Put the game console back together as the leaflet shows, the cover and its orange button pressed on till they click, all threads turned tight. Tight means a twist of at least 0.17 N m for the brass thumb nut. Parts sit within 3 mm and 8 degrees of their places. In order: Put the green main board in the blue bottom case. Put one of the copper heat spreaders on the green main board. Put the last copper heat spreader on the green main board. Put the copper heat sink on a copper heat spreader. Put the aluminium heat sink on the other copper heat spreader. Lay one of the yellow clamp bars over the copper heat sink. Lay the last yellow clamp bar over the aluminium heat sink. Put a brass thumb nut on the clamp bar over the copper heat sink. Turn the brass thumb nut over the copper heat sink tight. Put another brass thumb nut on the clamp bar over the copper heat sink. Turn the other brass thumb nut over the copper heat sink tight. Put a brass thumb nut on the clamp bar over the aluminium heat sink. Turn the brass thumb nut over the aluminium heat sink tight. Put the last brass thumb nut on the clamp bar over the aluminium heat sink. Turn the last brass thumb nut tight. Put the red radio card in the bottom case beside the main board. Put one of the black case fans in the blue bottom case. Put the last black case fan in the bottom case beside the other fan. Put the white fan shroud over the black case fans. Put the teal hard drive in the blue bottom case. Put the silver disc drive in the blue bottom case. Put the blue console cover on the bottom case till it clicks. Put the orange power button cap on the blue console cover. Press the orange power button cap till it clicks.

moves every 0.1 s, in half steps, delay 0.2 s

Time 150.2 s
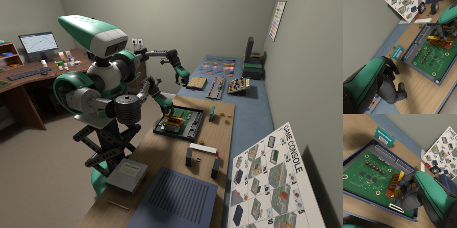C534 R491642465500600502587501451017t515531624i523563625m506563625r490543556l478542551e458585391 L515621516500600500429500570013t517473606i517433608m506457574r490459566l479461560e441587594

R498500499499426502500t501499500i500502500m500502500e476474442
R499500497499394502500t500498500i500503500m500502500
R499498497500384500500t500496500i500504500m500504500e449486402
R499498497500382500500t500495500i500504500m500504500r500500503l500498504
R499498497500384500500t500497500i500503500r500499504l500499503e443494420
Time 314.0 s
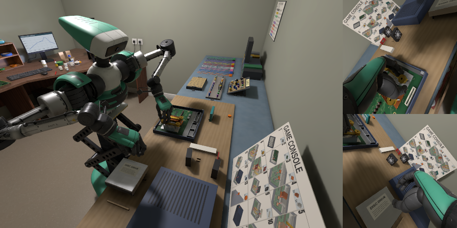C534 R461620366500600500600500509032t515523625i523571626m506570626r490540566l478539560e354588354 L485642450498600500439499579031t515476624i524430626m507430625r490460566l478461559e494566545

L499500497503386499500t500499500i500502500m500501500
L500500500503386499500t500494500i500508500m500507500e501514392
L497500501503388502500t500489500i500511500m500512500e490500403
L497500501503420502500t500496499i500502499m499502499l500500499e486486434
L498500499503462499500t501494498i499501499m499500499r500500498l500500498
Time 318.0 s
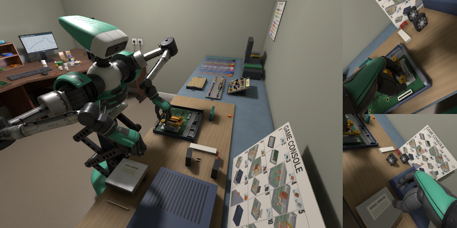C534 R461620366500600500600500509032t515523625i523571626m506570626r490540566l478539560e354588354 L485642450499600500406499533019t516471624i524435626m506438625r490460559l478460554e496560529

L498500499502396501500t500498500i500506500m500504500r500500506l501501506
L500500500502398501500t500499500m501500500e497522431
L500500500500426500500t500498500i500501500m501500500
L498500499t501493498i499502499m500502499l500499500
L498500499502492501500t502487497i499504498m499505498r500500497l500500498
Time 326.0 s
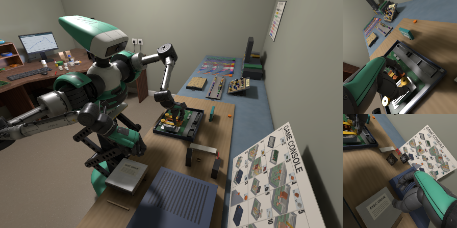C534 R461620366500600500600500509032t515523625i523571626m506570626r490540566l478539560e354588354 L506639441499600500443500418034t516477624i524429625m507429625r490460566l479461560e494563500

Lt500495500i500505500m500504500l501500500
L500502500500502500500t500496500i500505500m500504500
Lt500496500i500505500m500504500
L500500500500498500500t500496500i500505500m500504500
Lt500501500i500505500m500504500
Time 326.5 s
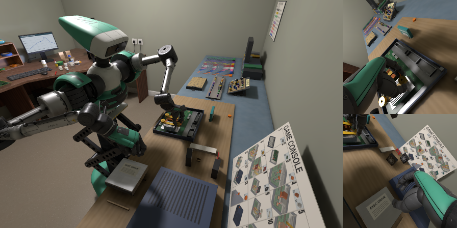C534 R461620366500600500600500509032t515523625i523571626m506570626r490540566l478539560e354588354 L506642442499600500442500418024t515472624i524434625m506433625r490460566l479461559e494565499

Li500501500m500505500
Lt500498500i500502500m499500500
Lt501489498i499505499m500502499r500500499l500500499
Lt501483495i499508497m500505497r500500497l500500497
Lt501483495m500506497
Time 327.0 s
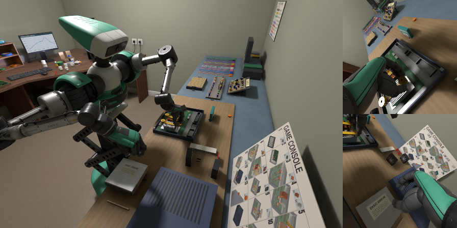C534 R461620366500600500600500509032t515523625i523571626m506570626r490540566l478539560e354588354 L506642442499600500443500418019t515472625i524438626m506437625r490460566l479461559e494565499

L499500502500518500500i498509497m500507497r500500497l501500497
L499498502500550500500r500500497e501478526
L499498502500576500500r500500497l501500498
L499498502500584500500m500506498r500500497l500500498
L500498500500584500500t497483495i499510497m500507498l500500498e505478559
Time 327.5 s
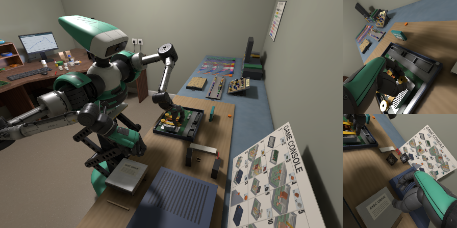C534 R461620366500600500600500509032t515523625i523571626m506570626r490540566l478539560e354588354 L506642442499600501426500433016t517469624i524438625m506438624r490460561l480461555e494563501

L500498500500584500500t495481493i498512496m499508497r500499497l500499498
L499498502500586500500t493479492
L498498503498586499500t492480493l500499499e499488576
L498498503498572499500t490480493i498513496r499499499l500499499
L498498503500550500500
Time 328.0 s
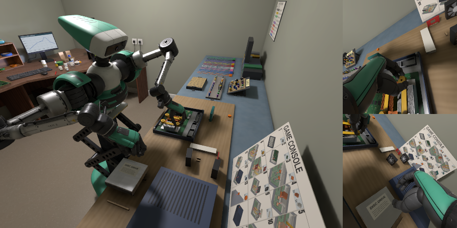C534 R461621366500600500600500509032t515523625i523571626m506570626r490540566l478539560e354587354 L506642441499600501400499496014t522468624i523438625m505440624r490460558l479460552e495559517

L501498503500534500500t488482493m501508497r500499499l500499499
L500500500500492500500
Lt486483493r500498499
L499500502500488500500
hold
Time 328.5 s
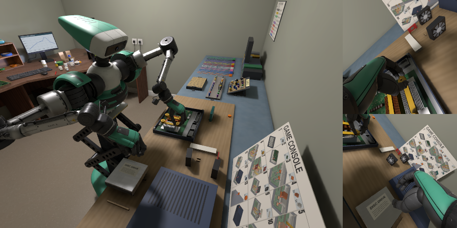C534 R461620366500600500600500509032t515523625i523571626m506570626r490540566l478539560e354587354 L506642441500600500405500532013t523466624i524438626m505439625r490459556l478459551e495558526

hold
L499500502t487481493i499511496m501509496
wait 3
R516502505500502500500t500504500i500496500m501497500 L501500503500500500500t494487495i498507498m500507497
R533504508t500506500i500493500m501495500 L501498503500498500500t496495498i499502499m500502499
R550506513500504500500m500495500 Lt500501500i500499500m500499500
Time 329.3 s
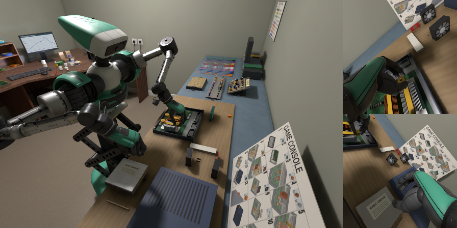C534 R461621366500600500600500509032t515523625i523570626m506570626r490540566l478539560e354587354 L506642441500600500404500526013t521467624i525440625m506438625r490457556l478458551e495558525

R563508516500508500500t500504499i500497499m500498499r500500499 L501496503499502502500t499501500i500499500
R577510520500510500500t500508498i500495498m500496498r500500497l501501498 L499492502t499502500i500499500m500498500
R589510522498512499500t500501500i501500500m500499500r500500499l501500500 L499488502t498502500i500498500m500498500
R599512526498514499500i500501501r500500501 L500484500t498505500i500494500m500495500r500501501l500501501
R603512526498516499500l500500501 L501480503t496507500i499492499m501493500r500501502l501502503
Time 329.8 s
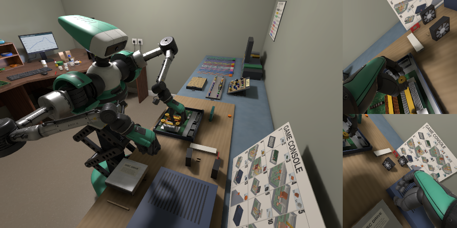C534 R475623369500600500600500504017t515531624i523563625m506564624r490540565l479539559e369585348 L506642441500600500404500527018t522469624i525437626m505436625r490457556l478458551e495558526

R606514525500518500500e614492495 L507472511500502500500t496506500i499494500m501496500r500502506l500502505
R608512526501518498500e611488505 L512464523500506500500t496503500i499498500r500501504
R608510526499518497500 L520464544500510500500l500500502
R605512527498518499500 L530468564500514500500t498500500r500500502l501500502
R605514527498518499500 L538476581500518500500t499500500e471506608
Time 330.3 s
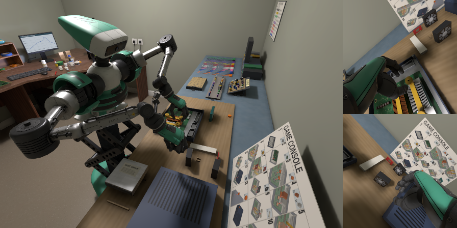C534 R505626377499600501599501488018t515530624i523564626m506564625r490540566l479539560e398583345 L508634445500600500404500529032t517477624i524429625m506430625r490459561l478461556e494556531

R607514528499516497500 L543480593500522500500r500500502
R606512525499516497500 L539480600500524500500r500500502l500500502
R604514524499516497500 L532480603500526500500r500500502
R600520524498512499500e590502565 L522482604502526501500r500500502l500500502e435570615
R593526523498510499500 L511484607503526499500
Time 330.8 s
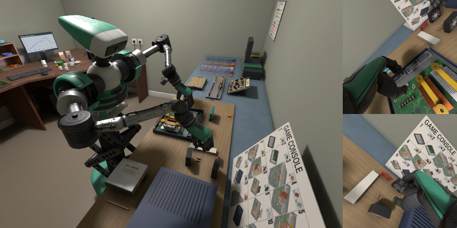C534 R532630384499600501596501474018t515530624i523564626m506564625r490540566l479539560e427583355 L518628467500600499411500547032t515477624i524430625m506430625r490459564l479461558e485560559

R576532517 L503484609503524499500r500501501
R556542512 L494482608500524500500
R532544505 L487484604502520501500
R515540502 L484486598502516501500
R504526498 L484486586502512501500
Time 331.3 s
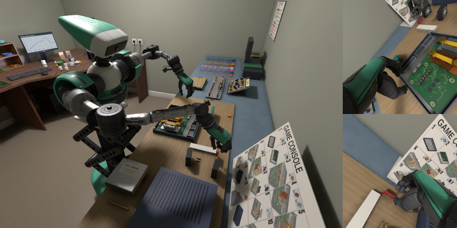C534 R552639389499600500595501468018t515530624i523564626m506564625r490540566l479539560e446586371 L519624495500600499424501565032t515477624i524430625m506430625r490460566l479461560e464580585

L487488573e442556515
L489490558e458544508
L492492544e469530505
L496496526e485512503
Le498506499
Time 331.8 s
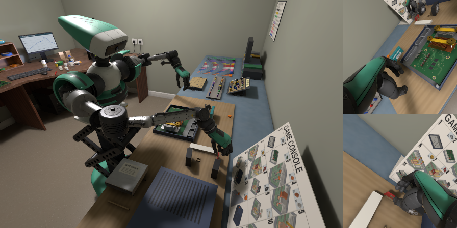C534 R553644389500600500595500468018t515530624i523564626m506564625r490540566l479539560e447589373 L515621515500600499429501570032t515477624i524430625m506430625r490460566l479461560e446597592

hold
hold
R499514502500498500500
R499528502501494498500
R500534500
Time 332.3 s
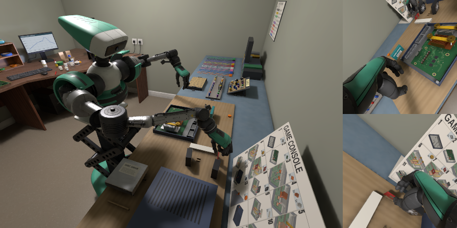C534 R553644389500600500595500468018t515530624i523564626m506564625r490540566l479539560e447589373 L515621517500600500429500570032t515477624i524430625m506430625r490460566l479461560e444599592

R499530497t500503500i500496500m500497500
R500518500498502499500t500505500i500494500m500495500
R499506502t500505500i500493499m500495500
R499498502500500500500t500504500i500493499m500495500
Rt500504500i500494500m500495500
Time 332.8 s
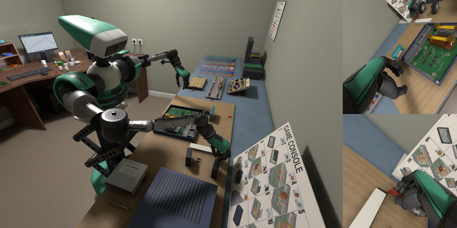C534 R553651389500600500595500470013t515533624i523560626m506561625r490540566l479539560e447592373 L515621517500600500429500570032t515477624i524430625m506430625r490460566l479461560e444599592

Rt500504500m500495500
Ri500498500m500495500
Rt500507497i499495498m500497498
Rt502521491i497488495m499492495r500500497l500500498
Rt504534483i496482492m498486491
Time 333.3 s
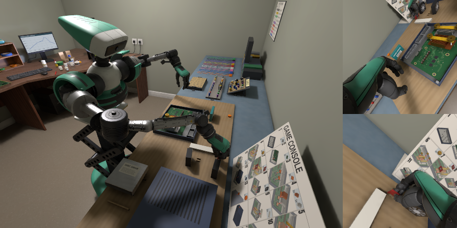C534 R553650389500600500595500470002t515537625i524554626m506554626r490540566l479539560e447592373 L515621517500600500429500570032t515477624i524430625m506430625r490460566l479461560e444599592

Rt505536480i495480490m498484490r500500497l501500497
Rt503527487i498484493m497488494
Rt501510497i502495498m497495498r500500501l500500501
R500498500t501499500i502501500m500501500
Rt501498500i504501500m501502500
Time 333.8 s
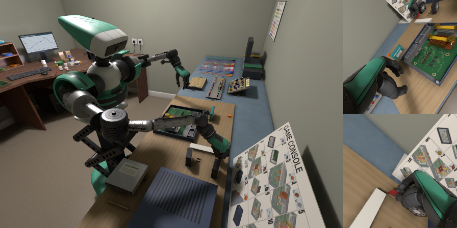C534 R553650389500600500595500470000t514540624i518553626m505552624r490540563l479539556e447592373 L515621517500600500429500570032t515477624i524430625m506430625r490460566l479461560e444599592

R500498500t500498500i501502500m501502500
Rt500498500i500502500m500502500
Rt500495500i500507500m500506500
Rt500493500i501508500m500508500r500500501l500500501
Rt500495500
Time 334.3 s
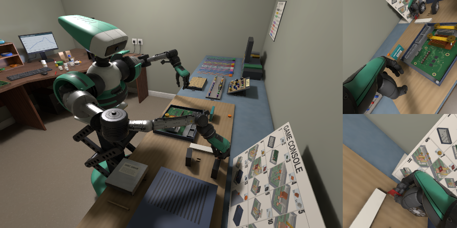C534 R553650389500600500595500470004t515536624i522556626m507555625r490540564l478539558e447592373 L515621517500600500429500570032t515477624i524430625m506430625r490460566l479461560e444599592

Rr500500501
R500498500r500500501
R500488500e497488498
R500478500
R498468499500502500500
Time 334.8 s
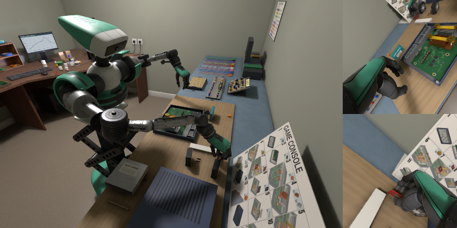C534 R553650389500600500595500470018t515530624i523563626m507563625r490540566l478539559e447592373 L515621517500600500429500570032t515477624i524430625m506430625r490460566l479461560e444599592

R499466497499504502500
R501476498
R500492500500502500500
hold
hold
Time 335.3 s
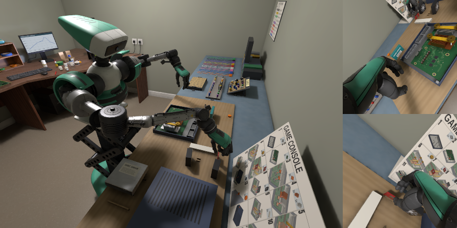C534 R553643388500600500595500468018t515530624i523564626m507563625r490540566l478539559e447589373 L515621517500600500429500570032t515477624i524430625m506430625r490460566l479461560e444599592

R500512500500502500500
R500526500500504500500
R500534500502504501500
R500530500t500502500i500496499m500498500
R500518500500502500500t500504500i500494499m500496500
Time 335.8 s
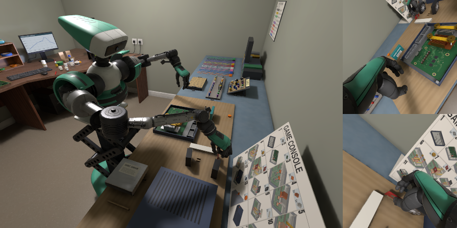C534 R553647388500600500594500466018t515530624i523564626m507563625r490540566l478539559e447590373 L515621517500600500429500570032t515477624i524430625m506430625r490460566l479461560e444599592

Ri500495500
Rt500504500i500496500m500496500
Rt500504500i500496500m500496500
R500500500500498500500i500495500m500496500
Rt500504500i500495500m500496500
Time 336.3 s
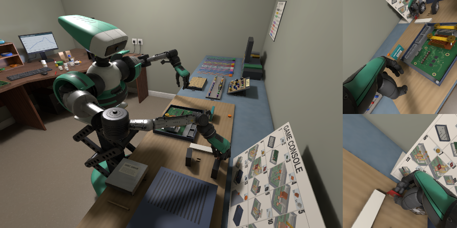C534 R553650388500600500594500465008t515535624i523557625m507558625r490540566l478539559e448592374 L515621517500600500429500570032t515477624i524430625m506430625r490460566l479461560e444599592

Rt500504500i500495500m500496500
Rt500499500i500499500m500496500
Rt500508497i499496498m499498498
Rt502523490i497489495m499492495r500501498l501500498
R500498500t505535482i496483492m498487492r500500497
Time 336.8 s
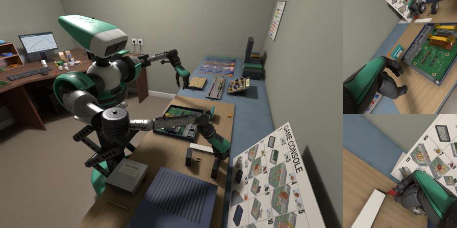C534 R553650388500600500594500466002t515536625i524553626m507553625r490540566l478539559e448592374 L515621517500600500429500570032t515477624i524430625m506430625r490460566l479461560e444599592

R500494500t505536480i495482490m498485491r500500497l501501497
R499490502t506534481i497480490r500500497
R499484502m501484491r500500497l500500498
R500476500r500500497l500500498
R500462500r500500497l500500498
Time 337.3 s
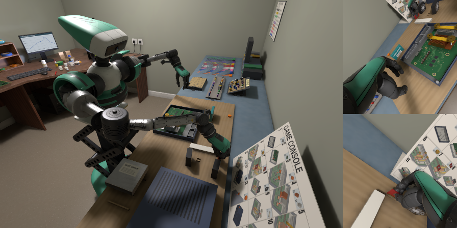C534 R553650388500600500594500466000t515540623i523552625m508553624r490540562l479540556e448592374 L515621517500600500429500570032t515477624i524430625m506430625r490460566l479461560e444599592

R500448500e499472497
R500432500t505533482r500501497l500501498e499464497
R497418501e501462498
R489406510e494460494
R479406520499500497500r499501499l500501499e487460487
